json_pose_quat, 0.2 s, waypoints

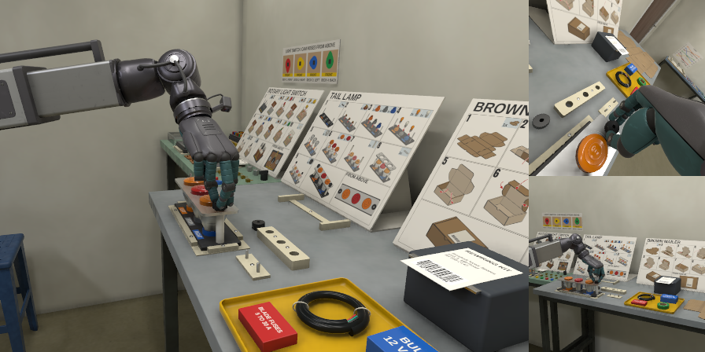R 712 -82 91, 1 1 -100, 53 -85 0, 17, tips 15 31 121, 24 63 123, 6 64 123, -8 28 66, -16 30 58. Base. Camera 727 -732 282, 9 97 -23, 100 -9 3
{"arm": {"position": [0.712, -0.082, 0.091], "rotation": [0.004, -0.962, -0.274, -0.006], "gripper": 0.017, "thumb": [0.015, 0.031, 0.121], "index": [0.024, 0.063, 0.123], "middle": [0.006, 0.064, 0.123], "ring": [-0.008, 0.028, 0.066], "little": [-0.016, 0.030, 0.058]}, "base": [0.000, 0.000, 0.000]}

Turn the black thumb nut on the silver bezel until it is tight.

{"arm": {"position": [0.712, -0.082, 0.090], "rotation": [0.002, -0.999, -0.042, -0.001], "gripper": 0.003, "thumb": [0.017, 0.042, 0.118], "index": [0.023, 0.056, 0.122], "middle": [0.006, 0.056, 0.120], "ring": [-0.008, 0.028, 0.064], "little": [-0.016, 0.031, 0.058]}}
